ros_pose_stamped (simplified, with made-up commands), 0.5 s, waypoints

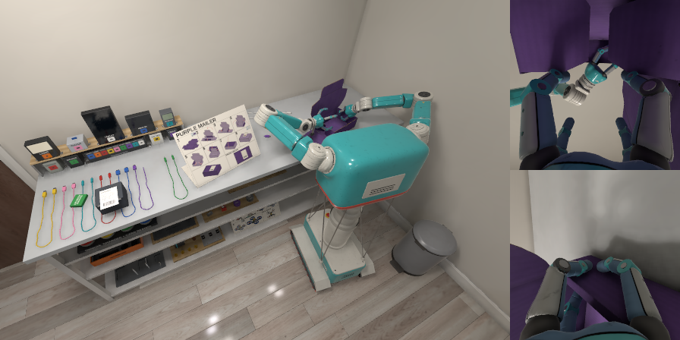R 561 -211 38, 65 16 -74, -74 37 -57, 15, tips 0 -14 121, 13 0 120, 0 14 118, -11 0 120. L 450 -36 115, 23 -97 -13, 65 25 -72, 100, tips 0 55 124, 53 0 123, 0 -58 123, -58 0 124. Base. Camera -615 736 973, 66 -19 -73, -28 -96 0
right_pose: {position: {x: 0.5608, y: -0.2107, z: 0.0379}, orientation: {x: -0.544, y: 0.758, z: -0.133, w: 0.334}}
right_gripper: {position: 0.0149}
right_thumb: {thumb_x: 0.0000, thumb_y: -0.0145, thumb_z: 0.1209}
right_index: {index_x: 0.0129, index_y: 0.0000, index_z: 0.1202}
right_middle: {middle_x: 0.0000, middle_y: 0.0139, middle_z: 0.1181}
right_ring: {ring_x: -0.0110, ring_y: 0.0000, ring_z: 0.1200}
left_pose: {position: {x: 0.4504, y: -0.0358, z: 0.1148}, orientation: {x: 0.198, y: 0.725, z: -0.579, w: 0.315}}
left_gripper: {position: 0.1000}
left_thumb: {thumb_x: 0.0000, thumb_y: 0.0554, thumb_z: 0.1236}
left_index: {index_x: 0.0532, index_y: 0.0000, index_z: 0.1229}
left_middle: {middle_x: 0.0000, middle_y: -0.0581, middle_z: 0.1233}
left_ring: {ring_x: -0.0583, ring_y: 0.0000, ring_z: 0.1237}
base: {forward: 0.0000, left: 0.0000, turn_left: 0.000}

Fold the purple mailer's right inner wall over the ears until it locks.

right_pose: {position: {x: 0.5595, y: -0.2099, z: 0.0151}, orientation: {x: -0.534, y: 0.753, z: -0.140, w: 0.359}}
right_gripper: {position: 0.0000}
right_thumb: {thumb_x: 0.0000, thumb_y: -0.0068, thumb_z: 0.1162}
right_index: {index_x: 0.0019, index_y: 0.0000, index_z: 0.1138}
right_middle: {middle_x: 0.0000, middle_y: 0.0066, middle_z: 0.1150}
right_ring: {ring_x: -0.0005, ring_y: 0.0000, ring_z: 0.1135}
left_pose: {position: {x: 0.4508, y: -0.0365, z: 0.1119}, orientation: {x: 0.198, y: 0.727, z: -0.579, w: 0.311}}
left_gripper: {position: 0.1005}
left_thumb: {thumb_x: 0.0000, thumb_y: 0.0571, thumb_z: 0.1234}
left_index: {index_x: 0.0557, index_y: 0.0000, index_z: 0.1222}
left_middle: {middle_x: 0.0000, middle_y: -0.0577, middle_z: 0.1234}
left_ring: {ring_x: -0.0580, ring_y: 0.0000, ring_z: 0.1237}
